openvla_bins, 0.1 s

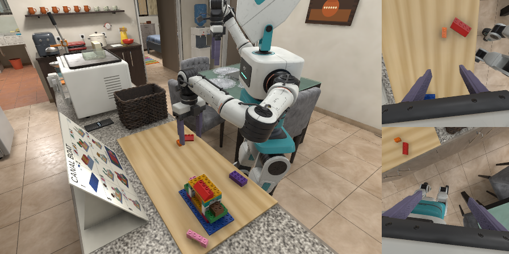R 129 -358 1088, 3 85 52, -2 -52 85, 128. L -1 45 862, 3 85 52, 78 -35 52, 77. Base. Camera 601, -3 -85 -52

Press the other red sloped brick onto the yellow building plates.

128 128 128 128 128 128 255 125 123 147 129 150 141 154 128 128 128
